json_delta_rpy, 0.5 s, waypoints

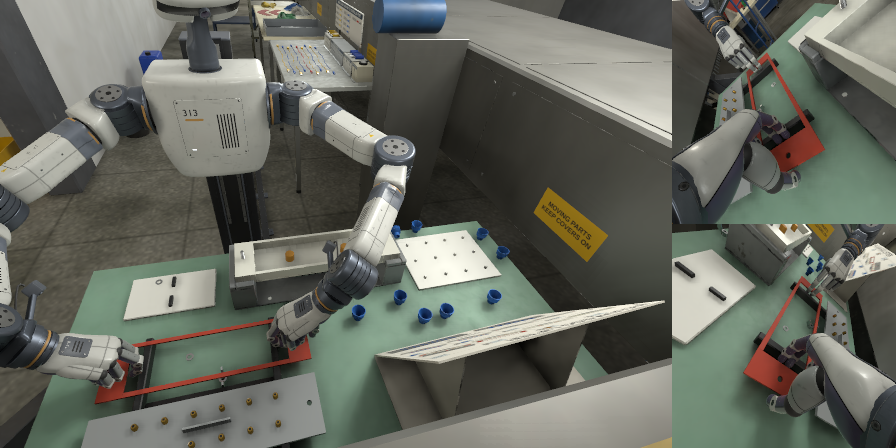R 606 -217 33, 0 -1 -100, -1 100 -1, 51, tips 15 13 125, 24 80 126, 7 80 126, -10 40 66, -21 39 60. L 603 139 34, 0 0 -100, -1 100 0, 51, tips 15 -13 125, 24 -80 126, 6 -80 125, -10 -40 66, -21 -39 60. Base. Camera 990 97 690, -73 21 -65, 24 97 5

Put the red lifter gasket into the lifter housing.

{"right": {"position": {"x": 0.1, "y": 0.1, "z": 0.1}, "grip": 0.26, "thumb": {"thumb_x": 0.9, "thumb_y": 24.1, "thumb_z": -4.9}, "index": {"index_x": -1.1, "index_y": -13.4, "index_z": -2.0}, "middle": {"middle_x": -1.2, "middle_y": -13.4, "middle_z": -2.9}, "ring": {"ring_x": 0.0, "ring_y": 0.0, "ring_z": -3.0}, "little": {"little_x": 0.9, "little_y": 0.0, "little_z": -3.2}}, "left": {"position": {"x": 0.2, "y": 0.1, "z": 0.4}, "grip": 0.29, "thumb": {"thumb_x": 0.2, "thumb_y": -7.2, "thumb_z": -0.2}, "index": {"index_x": 0.1, "index_y": 4.1, "index_z": -0.4}, "middle": {"middle_x": 0.3, "middle_y": 4.1, "middle_z": -0.3}, "ring": {"ring_x": 0.0, "ring_y": 0.0, "ring_z": 0.8}, "little": {"little_x": -0.1, "little_y": 0.0, "little_z": 0.8}}}
